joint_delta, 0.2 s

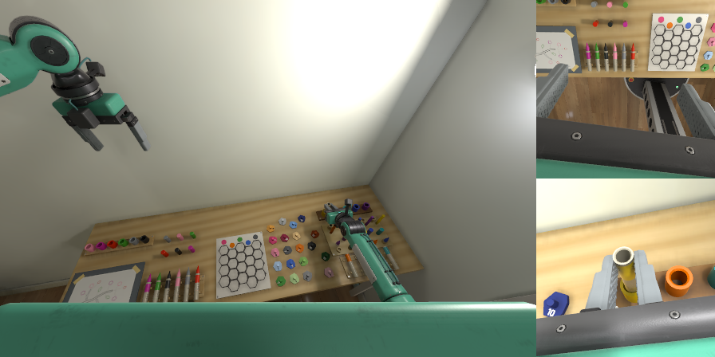R joints 2 20 -13 80 24 -19 -4, 638 -303 95, 84 15 -51, 17 -99 -1, 18. L joints 119 67 -104 112 105 -97 45, 502 366 599, 0 0 -100, 0 -100 0, 110. Torso joints 923. Base. Head 0 49. Camera 132 1 902, 65 0 -76, 0 -100 0

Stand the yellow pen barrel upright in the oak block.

R500500501501499499500512 B500500500
